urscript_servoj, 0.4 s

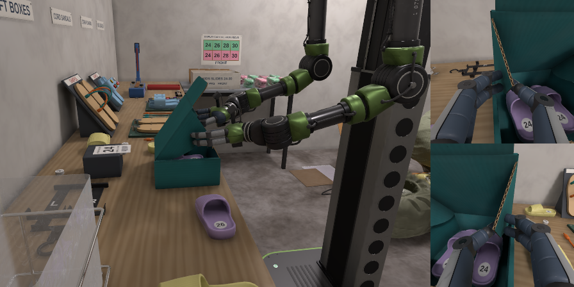R joints -4 -13 86 92 -45 -13, 552 -97 151, 98 16 -15, 18 -98 11, 4, tips 0 -10 145, 12 11 147, -12 9 144. L joints -6 -14 86 93 -42 -14, 549 96 151, 98 -13 -15, -15 -98 -12, 2, tips 0 14 145, 12 -7 147, -12 -4 144. Torso joints 782. Base. Camera 649 943 428, -17 -93 -33, -98 17 2
servoj([-0.0705, -0.2304, 1.4980, 1.6077, -0.7819, -0.2323]) # right
rq_move(248) # right
set_thumb([0.000, -0.010, 0.145]) # right
set_index([0.012, 0.011, 0.147]) # right
set_middle([-0.012, 0.009, 0.144]) # right
servoj([-0.0983, -0.2432, 1.5074, 1.6310, -0.7306, -0.2452]) # left
rq_move(250) # left
set_thumb([0.000, 0.014, 0.145]) # left
set_index([0.012, -0.007, 0.147]) # left
set_middle([-0.012, -0.004, 0.144]) # left
set_torso([0.782])
set_base([0.000, 0.000, 0.0000])

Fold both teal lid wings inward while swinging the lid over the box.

servoj([-0.0286, -0.2567, 1.3246, 1.8104, -0.8610, -0.6861]) # right
rq_move(255) # right
set_thumb([0.000, -0.006, 0.143]) # right
set_index([0.012, 0.000, 0.143]) # right
servoj([-0.0656, -0.2693, 1.3361, 1.8571, -0.8115, -0.7061]) # left
rq_move(255) # left
set_thumb([0.000, 0.009, 0.143]) # left
set_index([0.012, 0.003, 0.143]) # left
set_middle([-0.012, -0.004, 0.143]) # left
set_base([0.000, 0.000, -0.0002])
